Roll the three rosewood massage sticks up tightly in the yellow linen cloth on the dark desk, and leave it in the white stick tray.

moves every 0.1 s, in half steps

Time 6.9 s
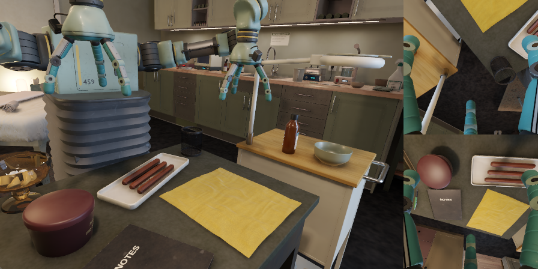C518 R447518377500600500578500562142t500418647i571541647m429541647e382477353 L536527434500600500422500437142t500582647i571459647m429459647e538483503

R496500502 L496498502
B499497505
B497490519
B496482536
B497477545
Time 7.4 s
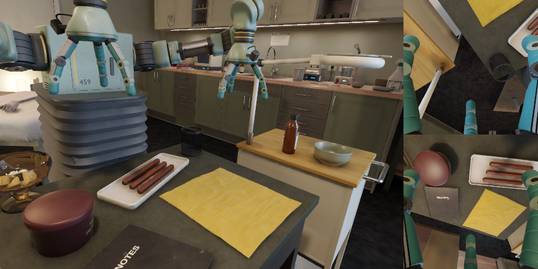C518 R449518379500600500574500568142t500418647i571541647m429541647e385477350 L534526441500600500427500432142t500582647i571459647m429459647e534484508

B498478542
B499486527
hold
hold
hold
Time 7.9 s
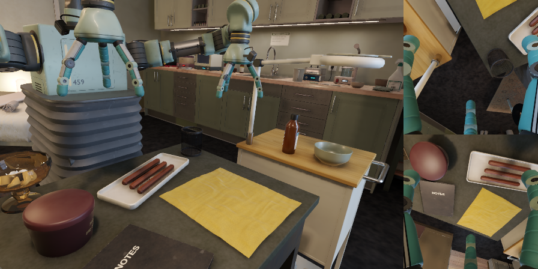C518 R452518379500600500569500572142t500418647i571541647m429541647e392477347 L533527446500600500431500428142t500582647i571459647m429459647e526484515

hold
hold
hold
R496498498
hold
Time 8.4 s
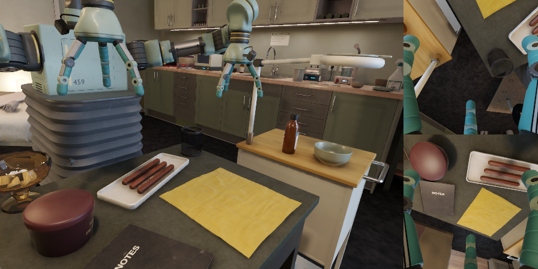C518 R452518379500600500569500572142t500418647i571541647m429541647e392477347 L533526447500600500431500428142t500582647i571459647m429459647e526484515

hold
hold
hold
R496498500t500501500i499500500m501500500 L494498499500498500500t500499500i499501500m501500500
R498504496498492500500t500509500i492496500m508496500 L485504492500488500500t500491500i492505500m508505500
R501512492498484500500t500512500i490494500m510494500 L470512485500476500500t500488500i490506500m510506500
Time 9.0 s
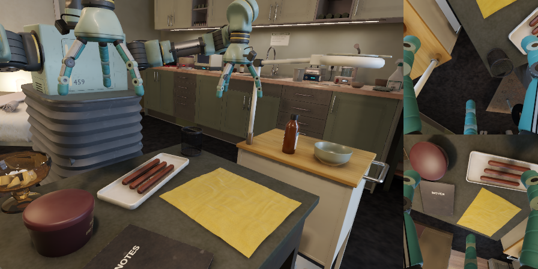C518 R452518379500600500569500573142t500421647i568540647m432540647e392477346 L533527447500600500432500427142t500579647i569461647m431460647e526484515

R503522488496470500500t500511500i491494500m509494500 L449524470500458500500t500489500i490505500m510506500
R504530482494460499500t500508499i491495499m509495499 L432534460500444500500t500492500i491505500m509505500
R506538479492450499500t500506500i491495500m509495500 L417544450500430500500t500494500i490505500m510506500
R507544477492444499500t500505500i491495500m509495500 L410548446500424500500t500495500i490506500m510506500
R509546475492440499500t500506500i490494500m510494500 L404550443500418500500t500495500i491506500m510505500
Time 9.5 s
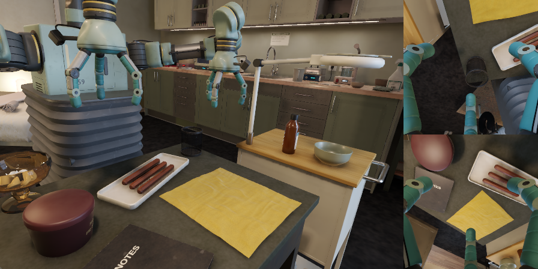C518 R453524375500600496547503588109t500435647i553531647m447531647e392479346 L520534439500600500463500407108t500565647i553469647m447470647e528491507

R509548475492440499500t500507500i490494500m510494500 L404552443500416500500t500493500i490506500m510506500
R509548473490438499500t500508500i490494500m510494500 L402552443500416500500t500492500i490506500m510506500
R507548475490438499500t500508500i490494500m510494500 L402552445500416500500t500492500i490506500m510506500e494572409
R507548475490438499500t500508500i496498500m504498500 L402552445500416500500t500492500i496502500m504502500
R509546475490440499500t500508500i496498500m504498500 L402552445500414500500t500492500i496502500m504502500
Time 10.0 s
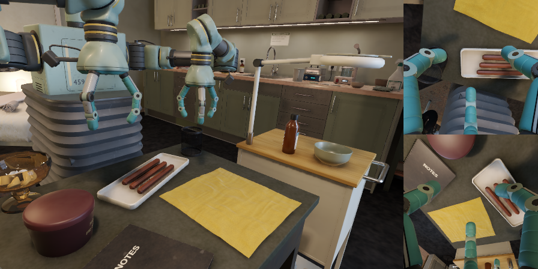C518 R455534370503600491507509599081t500447647i540523647m460523647e390482344 L501545428500600501518501402081t500554647i540477647m461477647e527503491

R509546473490440499500t500508500i497498500m503498500 L404552443500414500500t500491500i497501500e476560407
R509546475490438499500t500500499i498499500m502499500 L404552443500414500500t500499500i499501500m501501500e469554404
R509548475490438499500t500508499i488493497m512493497 L404552443500416500500t500493499i488507498m512507498e468546412
R509548475490438499500t500503500i499499500m501499500 L406552445498416500500t500496500i499501500m501501500e462542411
R509546473490440499500t500505500 L419546455498414500500t500492499i492505498m508505498e466532428
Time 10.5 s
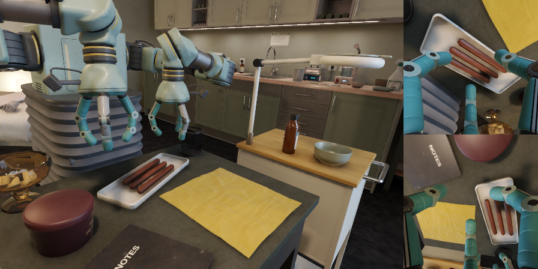C518 R458544364509599487466515593063t500456646i532519646m468519646e389486343 L483555417500600501569501427063t500544647i532481646m468481646e521513472

R509546475492440499500 L434544462500416500500t500498500i504497500m495497500e470530442
R509542477492446499500t500501500 L445556470500438500500e471540454
R508536481492452499500i501501500m499501500 L451572472500464500500i505497501m495497501e470550460
R506528485494462499500 L462576482t500501500e475556475
R505520489496470500500 L475566489
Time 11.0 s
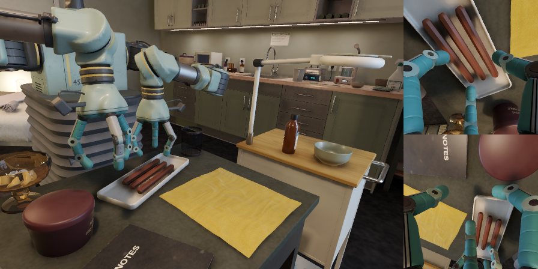C518 R460552359514598486436520574069t500457646i536521647m464521647e386490342 L471568410500600501591500459068t500542646i536479646m463479647e515521463

R503512494 L488542497
R502504498498490500500 L496522500
R500500502
hold
hold
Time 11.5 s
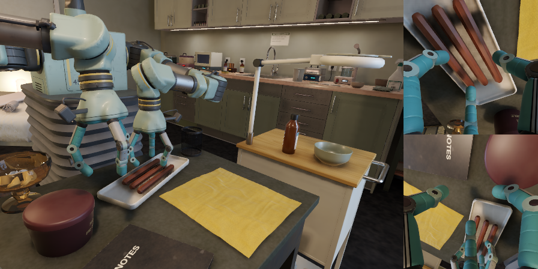C518 R460554358515598486430521568069t500457646i537521647m463521647e386491341 L470573409500600501591500459069t500542646i537479647m463479647e514525462

hold
hold
L500496504
R500494504 L500494504
hold
hold
R498496504
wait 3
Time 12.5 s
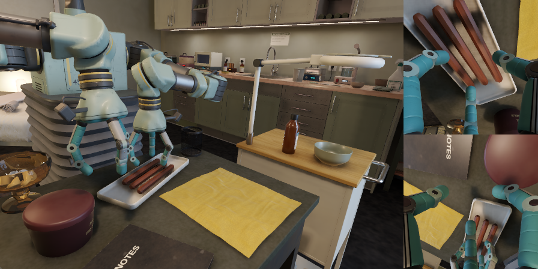C518 R460554358515598486430521568069t500457646i537521647m463521647e386491341 L470573409500600501591500459069t500542646i537479647m463479647e514525462

R500506502t500508501i493496500m507496500 L500518504
R500514504t500511501i489494500m511494500 L500538504
R500526504t500512500i489494500m511494500 L502556504e497532512
R500530504t500502499i498498499m502498499 L502558502e497528510
R500530502t500507498i492495498m508495498 L500548504e499518508
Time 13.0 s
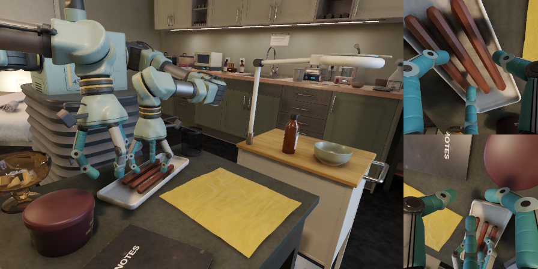C518 R460557359515598486430521568046t500469647i527516647m473516647e386493341 L470580410500600501591500459069t500542646i537479647m463479647e514529464

R500524502t500502499i498499499m502499499 L496536504
R500514502t500507499i492495498m508495498 L494520503
Rt500510497i488493495m512493495 L496510504
Rt500499501i500500501m500500501
Rt500503500i496498500m504498500
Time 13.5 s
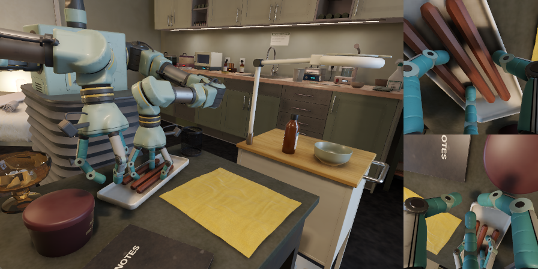C518 R460561359515598486430521568025t500477644i517510643m483510643e386495341 L470585410500600501591500459069t500542646i537479647m463479647e513531464

Rt500496502i506504503m494504503
hold
Lt500493501i495503501m505503501
hold
Lt500492500i495503500m505503500
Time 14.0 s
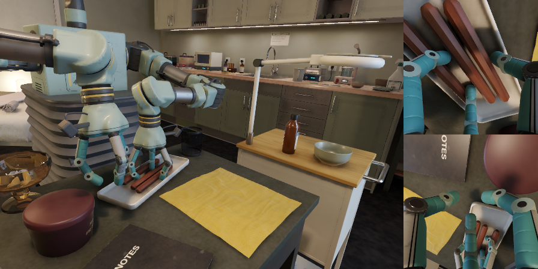C518 R460561359515598486430521568036t500474646i522513646m478513646e387495341 L470585410500600501591500459061t500538647i534481647m466480647e513531464

Lt500491500i494503500m506503500
Lt500491500i494504500m506503500
Lt500492500i494503500m506503500
Lt500490498i494504499m506504499
Lt500487497
Lt500486495m504505499
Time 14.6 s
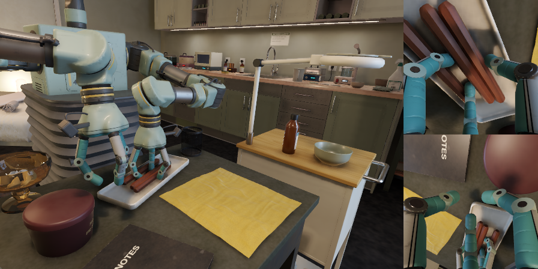C518 R460561359515598486430521568037t500473646i523513646m477513646e386495341 L470585410500600501591500459049t500530648i529482648m471481648e513531464

Lt500486495i496505499
Lt500486495i497506499m503505499
Lt500486494
hold
hold
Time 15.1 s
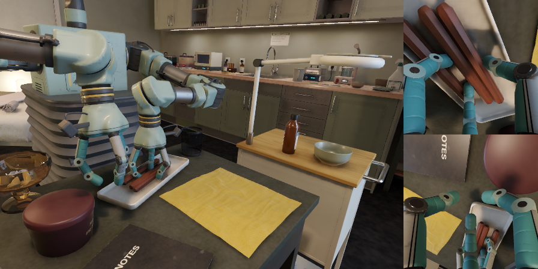C518 R460561359515598486430521568037t500473646i523513646m477513646e386495341 L470585410500600501591500459049t500527647i529480648m471479648e513531464

hold
L500478502
L502458500
L519440494500502500500
L540438486500506500500
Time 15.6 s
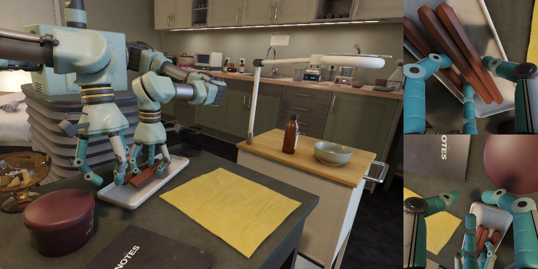C518 R460561359515598486430521568037t500473646i523513646m477513646e386495341 L470581410500600501591500459049t500526646i529479648m471479648e514528464

L573452474500512500500
L601472465500518500500
L620488457500522500500
L630494454498524500500
L632496452498524500500
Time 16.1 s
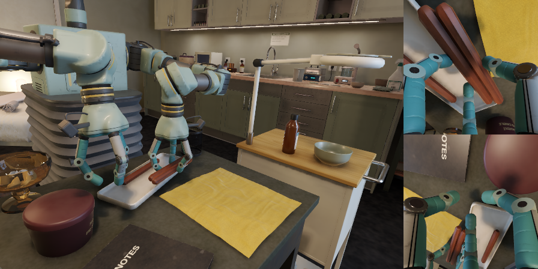C518 R460561359515598486430521568037t500473646i523513646m477513646e386495341 L488575402500600501586501449049t500526646i529479648m471479648e517519466

L632496452498524500500
L632496452498524500500
L630496454498524498500
L619498459498524498500
L605504463498522498500
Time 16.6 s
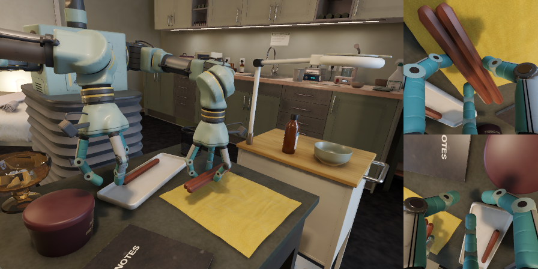C518 R460561359515598486430521568037t500473646i523513646m477513646e386495341 L514575392499600501576501436049t500526646i529479648m471479648e517513463

L575524474
L548540483500508498500
L523548493
L508546499
L502536502
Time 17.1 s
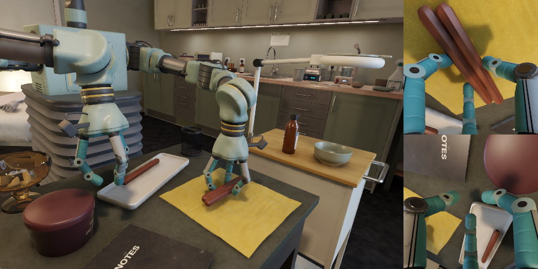C518 R460561359515598486430521568037t500473646i523513646m477513646e386495341 L525582388500600501572501431049t500526646i529479648m471479648e513516458

L500526502
hold
L498506502
hold
hold
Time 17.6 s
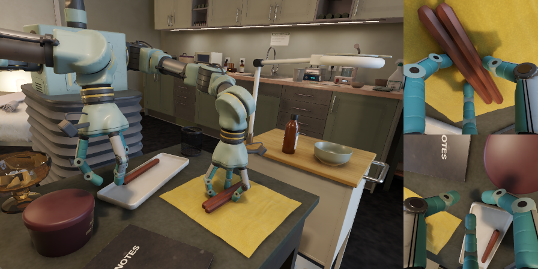C518 R460561359515598486430521568037t500473646i523513646m477513646e386495341 L525586388500600501572500431049t500526646i529479648m471479648e512518457

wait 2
Lt500507500i504498500m496498500
Li506496500m494496500
Lt500506499i506496500
Lt500507499i504498500m496498500
Lt500509500i502501499m498501499
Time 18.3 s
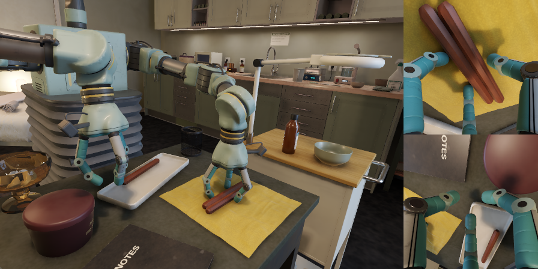C518 R460561359515598486430521568037t500473646i523513646m477513646e386495341 L525586388500600501572500431064t500535645i535476648m466476648e512518457

Lt500508501i501503499m499503499
Lm499503499
hold
hold
hold
L498478504
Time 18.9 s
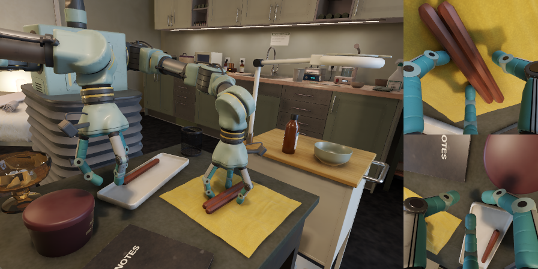C518 R460561359515598486430521568037t500473646i523513646m477513646e386495341 L525586388500600501572500431067t500542646i535479647m465479647e512518457

L498456504
L493430505
L483420510e509464507
L455432521500494500500
L424454536500488500500
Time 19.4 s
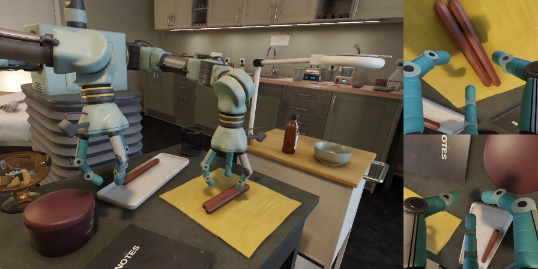C518 R460561359515598486430521568037t500473646i523513646m477513646e386495341 L523575389500600501572500431067t500542646i535479647m465479647e515512459

L396476547500482500500
L381490555500480500500
L373496558500480502500
L371500558500480502500
L370500560500480502500
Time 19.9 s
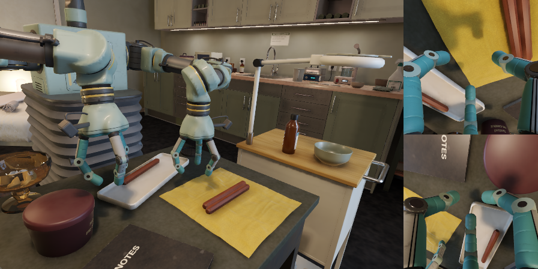C518 R460561359515598486430521568037t500473646i523513646m477513646e386495341 L501573399500600500580500441067t500542646i535479647m465479647e519515467

L369500558500478502500
L369500558500478500500
L369498558500478500500
L377498555500480500500e481538476
L386498552502482502500
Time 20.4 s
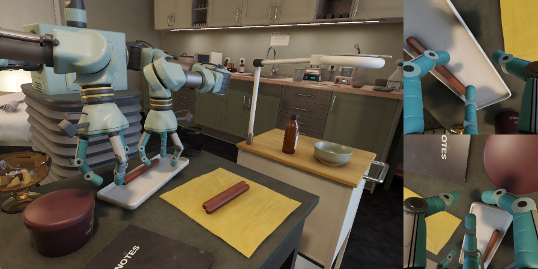C518 R460561359515598486430521568037t500473646i523513646m477513646e386495341 L475573410501600500588499453067t500542646i535479647m465479647e517520466

L407500544502486502500
R500498502 L430498532502490502500
L458498519
L479498512500496500500
hold
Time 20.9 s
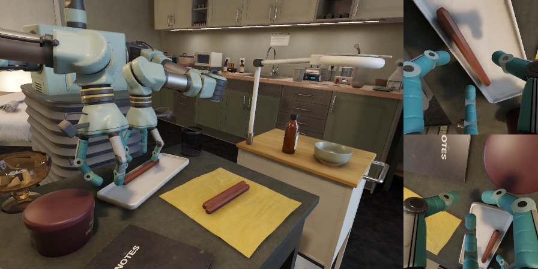C518 R460561359515598486430521568037t500473646i523513646m477513646e387495341 L462573416500600500591500459067t500542646i535479647m465479647e514525462

hold
hold
hold
L500518502t500492500i492505499m507505499
L500538500t500488500i490507499m510507499
L500554500t500491500i494504499m506504500
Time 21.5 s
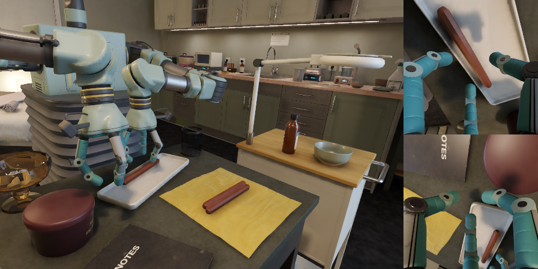C518 R460561359515598486430521568037t500473646i523513646m477513646e387495341 L462575417500600501591500460054t500535647i530482647m469482646e514526462

L500556500500502500500t500496499i494504498m506503499
L502548502t500497500i498501500m502501500
L504536500t500497499i496502499m504502499
Lt500492498i492505497m509505497
L502510500t500499500i499501500m501501500
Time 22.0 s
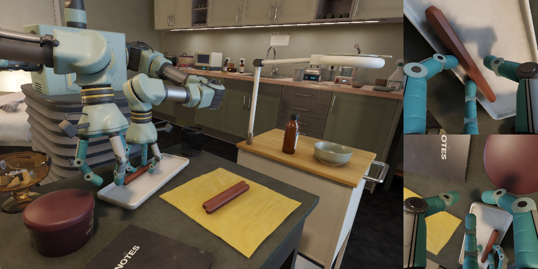C518 R460561359515598486430521568037t500473646i523513646m477513646e387495341 L462584416500600501591500459039t500528645i523486645m476486645e513532464

Lt500495499i494504499m506504498
Lt500503501i504498502m496498502
Lt500503501
hold
Lt500493501i494503501m506504501
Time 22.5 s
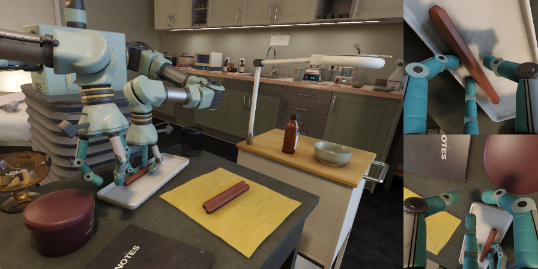C518 R460561359515598486430521568037t500473646i523513646m477513646e387495341 L463585416500600501591500459040t500529646i524486646m476486646e513532464

Lt500489500i491505500m510506500
Lt500488500i490506500m510506500
Lt500498499i497502499m504502499
Lt500495497i494504496m506504496
Lt500491495i489507493m511507493
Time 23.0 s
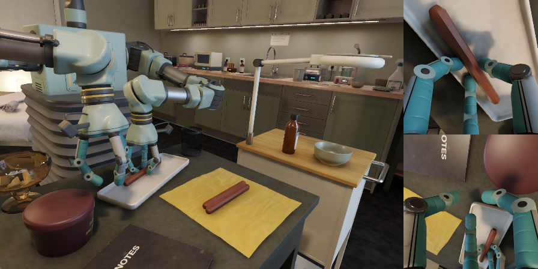C518 R460561359515598486430521568037t500473646i523513646m477513646e387495341 L463585416500600501591500459024t500521647i517490646m484490647e513532464

L498486502t500489495m511508493
L498466502t500489495i491507496m509508495
L508444497i492507496m509507495
L525432491500504500500
L555440478500508500500
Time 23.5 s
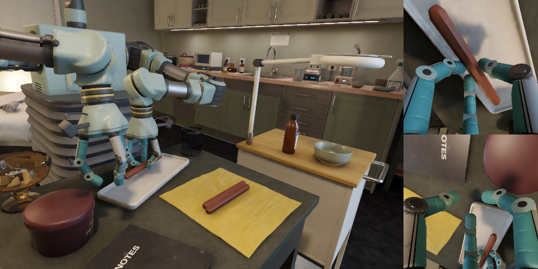C518 R460561359515598486430521568037t500473646i523513646m477513646e387495341 L464579416500600501591500458017t500520646i512491644m489491644e514528463

L588458466500514500500
L614478454500518500500
L629490448500520500500
L633496445498522500500
L635496445498522500500
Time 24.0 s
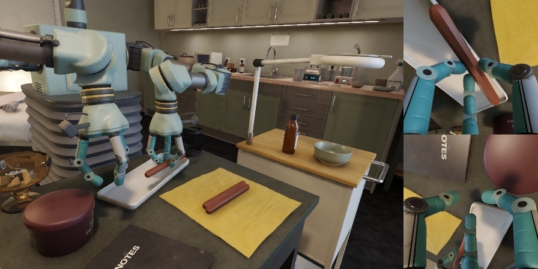C518 R460561359515598486430521568037t500473646i523513646m477513646e387495341 L484574406500600501586501448017t500520646i512491644m489491644e518519467

L635498445498522500500m506507496
L635496445498522500500
L633498445498522498500e487484468
L631496444498522498500
L620502451498518498500
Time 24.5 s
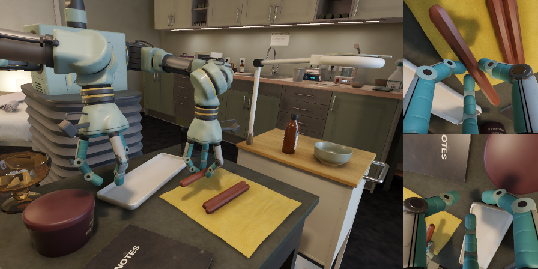C518 R460561359515598486430521568037t500473646i523513646m477513646e386495341 L510574394499600501577501436017t500520646i512491644m489491644e517514465

L601512459500516498500
L569524474
L538534484
L517536496498504498500
L504532500498502500500
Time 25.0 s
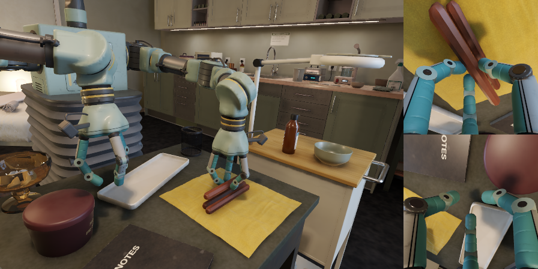C518 R460561359515598486430521568037t500473646i523513646m477513646e386495341 L524579388500600501572501431017t500520646i512491644m489491644e513514458

L500522504
hold
L498502502
hold
hold
Li494507496m505508496
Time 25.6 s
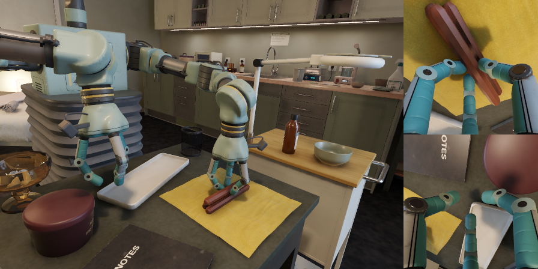C518 R460561359515598486430521568037t500473646i523513646m477513646e386495341 L525582388500600500572500430017t500520646i512491644m489491644e513516458

hold
hold
L498498504t500494498i497504498m503504498
R498500502 L498500504t500499500i499500500m501500500
Lt500501500i501499500m499499500
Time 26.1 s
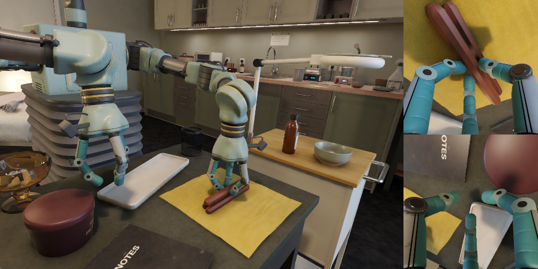C518 R460561359515598486430521568037t500473646i523513646m477513646e386495341 L524582388500600500572500430018t500521647i512491644m489491644e513517458

R502500504 L500496502t500502499i503499500m498499500
R514502518 L500474502t500504499i504498500m496498500
R530506536 L500452504t500506500i508497501m492497501
R552512558 L498432518498500498500i508497502m491497502
R568518576 L498430538496500496500t500502501i507498502m492498502
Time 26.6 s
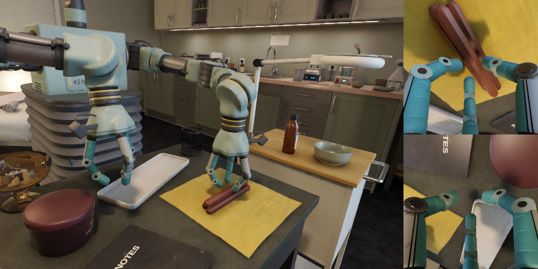C518 R464562362515598486430521568037t500473646i523513646m477513646e391496342 L524577389500600500572500430032t500527646i518487645m482488645e514513459

R579522587 L494448574491500491500i505499501m494499501
R582524592 L492472604487500488500
R582526594 L490492628486500484500
R582526592 L489502636486500484500i501499501
R573530583 L487506631486500484500
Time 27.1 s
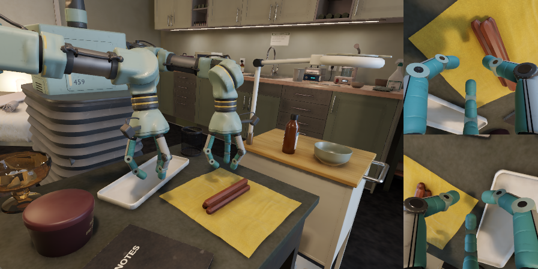C518 R480568379514598486430520568037t500473646i523513646m477513646e412500352 L524572407508599493572489431039t500527647i523486646m476487646e525512482

R561536569 L489510617485500486500
R541542547 L490522587
R521546529 L492530555495500493500
R509534511 L495526526
hold
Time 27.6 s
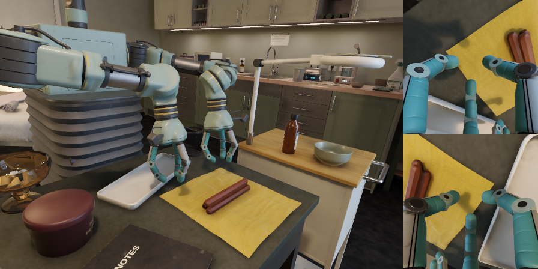C518 R489576389514598486430520568037t500473646i523513646m477513646e422506359 L523576424515598486571479432039t500527647i524486647m476487646e528516501

R498506500
hold
hold
hold
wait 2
R496498498 L494496497
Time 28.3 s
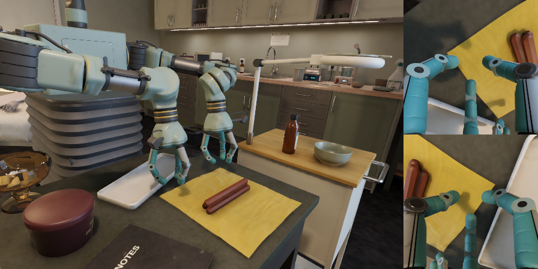C518 R489577389515598486430521568037t500473646i523513646m477513646e422507359 L523577424515598486571479432039t500527647i524486647m476487646e528516501

hold
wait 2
R496496500
hold
hold
R498518500 L498518500
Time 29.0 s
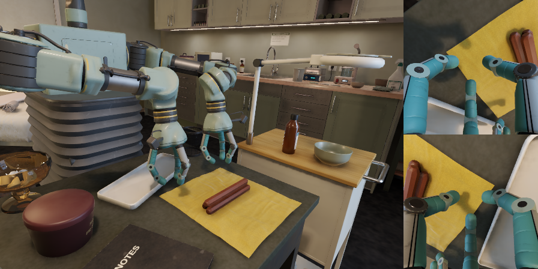C518 R489577388515598486430521568037t500473646i523513646m477513646e422507359 L523577424515598486571479432039t500527647i524486647m476487646e528516501

R500536500 L498538498
R500550500 L498550500
R500546500 L498546498
R502536502 L496536498
R503526506 L493526493
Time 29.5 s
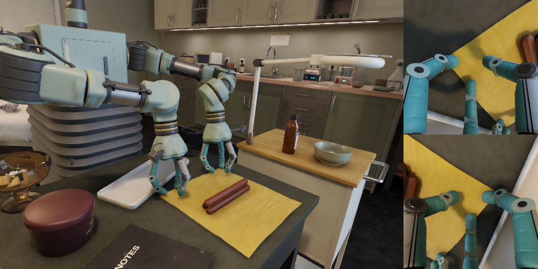C518 R489585388515598486430520568037t500473646i523513646m477513646e422512360 L523585423515598486571479432039t500527647i524486647m476487646e527521500

R511516513 L485516486
R518508520 L480508480
R516504518m499500501 L480504482i501499500
Ri501501501m498501501 L487504487m499499501
hold
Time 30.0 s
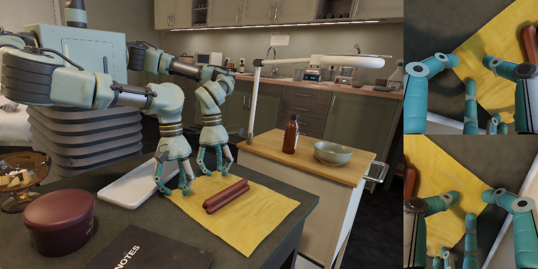C518 R492586391515598486430521568036t500473646i523512646m479513646e425513363 L521586420516598486570479432038t500527647i525488646m478487646e526522497

Ri500502501m496501501
Rm496502502 Li499497501m497499502
Ri500503502
Rt500501501i499502502m498501502 Lt500498500i498497501m498500502
Rt500504501i496499501m502498501 Lt500494500i495500501m502502501
R498506500i495499500m504498500 L498506500i495501501m503502501
R498508500t500506500i494498500m504497500 L498508500t500494500i495502500m504503500
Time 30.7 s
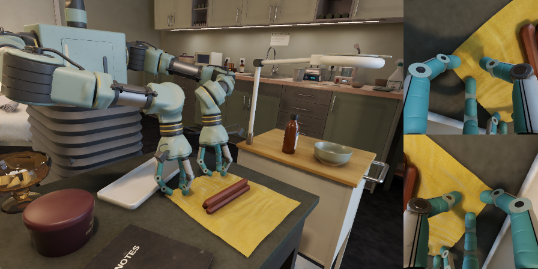C518 R492586391515598486430521568030t500477647i521511647m480511646e426513363 L520586420515598486570479432030t500522647i522488647m480489646e526522497

Rt500506499i495498500m504498500 Lt500494500i495502500m504503500
Rt500506499i496499500m504498500 Lt500494500i495502500m504502500
Rt500506500i496499501m504498501 Lt500494500m503502501
Ri496499500 Lt500494500i496501501m503501501
Rt500504500m504499500 Lt500494500i497501501m503501501
